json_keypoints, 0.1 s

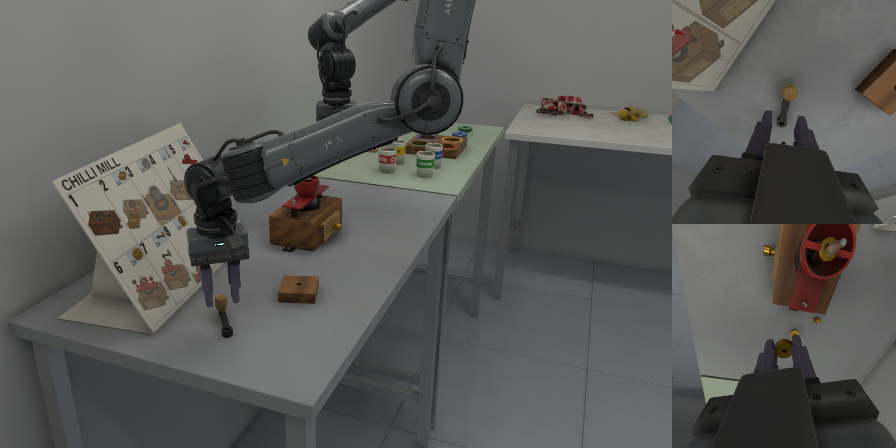R 396 -107 170, 1 0 -100, 91 42 1, 24. L 364 436 62, 0 0 -100, -74 -68 0, 34. Base. Camera -202 1199 581, 38 -84 -38, -91 -42 0
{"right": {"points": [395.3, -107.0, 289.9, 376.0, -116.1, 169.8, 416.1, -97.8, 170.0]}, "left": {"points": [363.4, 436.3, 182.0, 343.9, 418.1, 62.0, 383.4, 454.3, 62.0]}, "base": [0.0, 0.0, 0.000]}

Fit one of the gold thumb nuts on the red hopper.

{"right": {"points": [400.7, -49.5, 311.2, 394.3, -56.5, 191.2, 408.4, -42.1, 191.3]}, "left": {"points": [363.6, 436.6, 182.0, 344.1, 418.3, 62.0, 383.5, 454.6, 62.0]}}
